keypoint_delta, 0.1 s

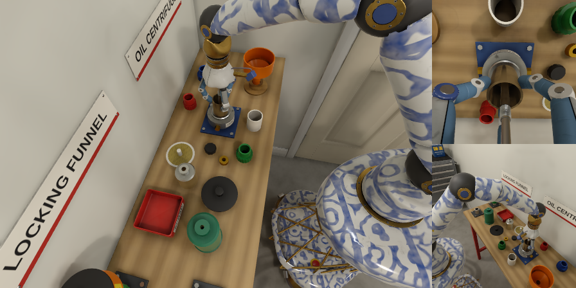R -18 557 485, 0 100 0, -68 0 -73, 45, tips 0 -29 146, 27 15 146, -26 15 146. Base. Camera 665, -5 86 50, 100 6 0

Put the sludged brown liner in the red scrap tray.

R500496500490500489510500511t500506498i492496497m508496497 B500500500
